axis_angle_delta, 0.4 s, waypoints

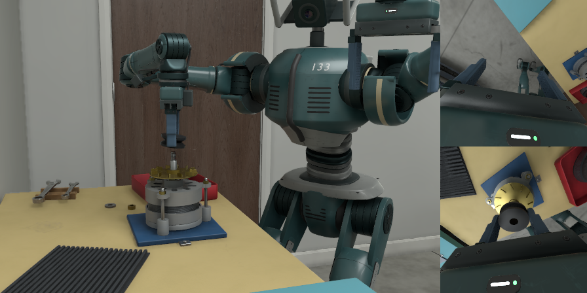R 419 -154 214, 1 0 -100, -78 -62 -1, 57. L 455 352 356, 0 0 -100, 0 -100 0, 110. Base. Camera 1206 612 381, -77 -61 -17, -62 78 1

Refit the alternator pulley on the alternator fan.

right position: -0.1 0.1 -0.9; rotation: 0.95 0.22 -0.24 0.1; gripper: 5.1
left position: 0.0 0.0 0.0
base: 0.0 0.0 0.0
